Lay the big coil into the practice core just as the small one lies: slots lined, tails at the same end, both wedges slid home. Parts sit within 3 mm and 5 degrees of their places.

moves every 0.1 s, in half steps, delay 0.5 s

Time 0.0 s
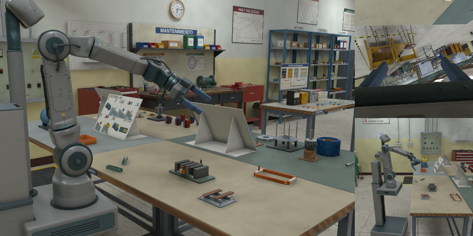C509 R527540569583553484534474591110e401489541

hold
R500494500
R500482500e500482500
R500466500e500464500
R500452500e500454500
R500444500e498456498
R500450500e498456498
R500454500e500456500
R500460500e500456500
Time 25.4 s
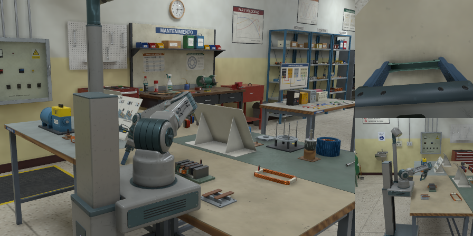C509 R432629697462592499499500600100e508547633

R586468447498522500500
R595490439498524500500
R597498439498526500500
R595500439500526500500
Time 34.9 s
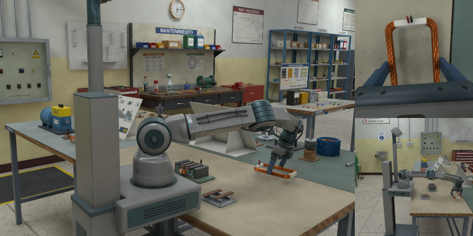C509 R613621640478595522571500571101e573543559

R389496502500554502500e452410502
R390496504498554502500e441406524
R388496504498554500500e425402546
R390496504498554500500
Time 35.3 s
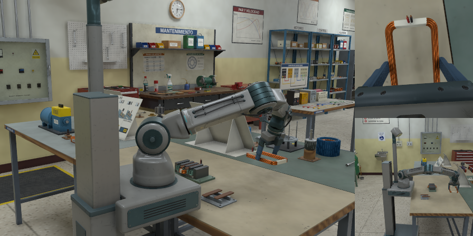C509 R597610641486595527588499548101e568524549

R390498504500554500500
R392498504500556500500
R394496503498554500500
R396494503498552502500e382452571
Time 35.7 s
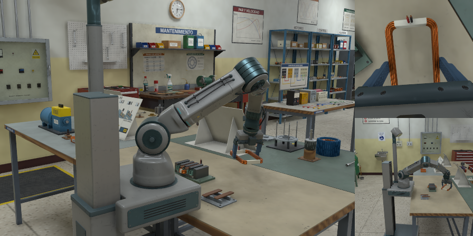C509 R574610642497595531600500510101e555504554

R396496503500554500500e394466558
R396498503500554500500
R402506504500548500500
R418516504500540500500
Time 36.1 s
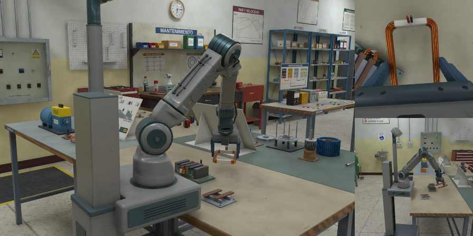C509 R548610644511595529594499466101e530486571

R450524500500526500500
R478524499
R494514499500504502500
hold
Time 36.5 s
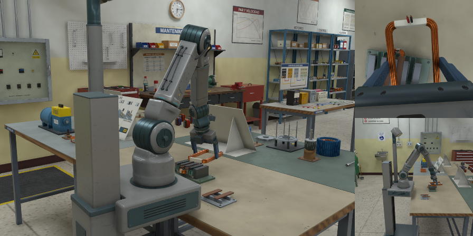C509 R530610645520595524577500436101e509481583

R500496500500500500500
hold
R500498500
R498504500502500500500
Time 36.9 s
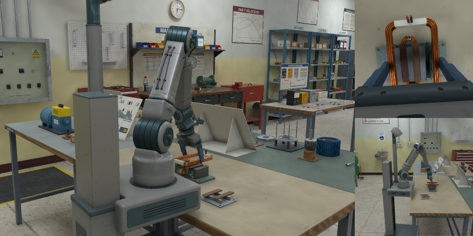C509 R520615645523595521567500425101e502482590

R496512501504500498500
R498514500
R498514500500500500510
R502508498500500500500
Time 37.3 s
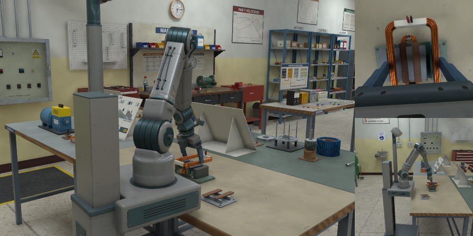C509 R520615645523595520566500425101e503483590

R500502498
hold
hold
hold
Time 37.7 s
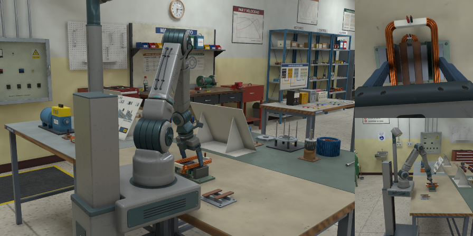C509 R520618646524595522566500425105e500484594

hold
R493502495498500502500
R486504488495500507500
R475504475489500511500
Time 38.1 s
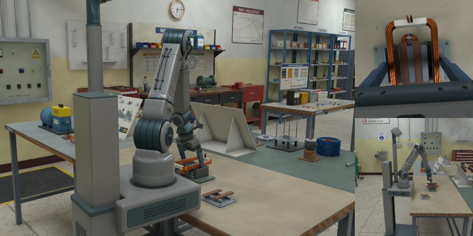C509 R520618646524595522566501425110e499484594

R463504466484500516500
R457506461482500518500
R459506463484500518500
R466506472488500516500
R477502481491500511500
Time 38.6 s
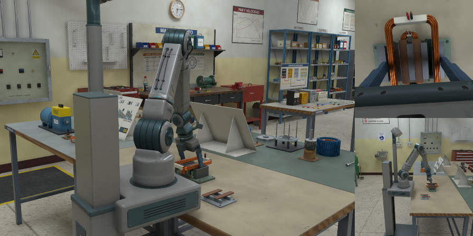C509 R517619643520596518566501425110e503484593

hold
R498500496
hold
R500500500500500500460
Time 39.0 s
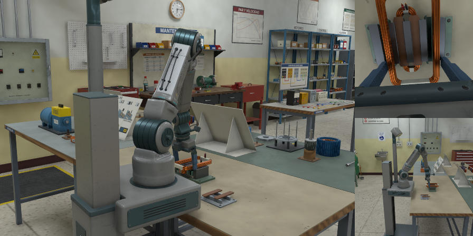C509 R510620637509599508566500425110e511485589

R500500502500500500460
R500500500500500500460
R500500500500500500490
R500500500500500500490
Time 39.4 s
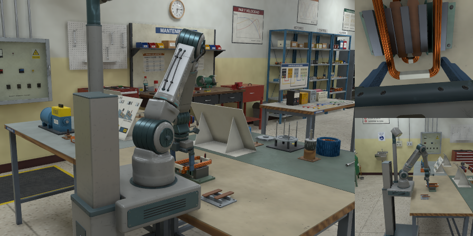C509 R508620635506600506566500425110e512485589

R500500500500500500490
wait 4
R497500504
R493502507
R493512507
R497522504
R498526500
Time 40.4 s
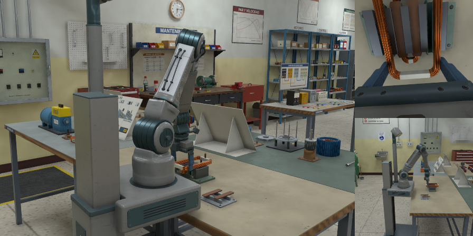C509 R508620635506600506566500425101e512485589

R498526498
R498522498
R500516500
hold
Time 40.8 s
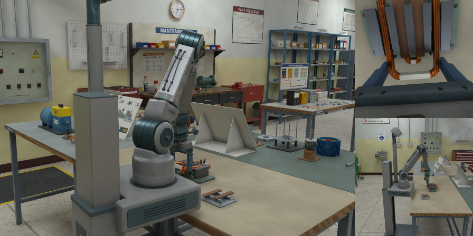C509 R507623636506600506566500425100e512487592

hold
hold
R500502500498500500510
hold
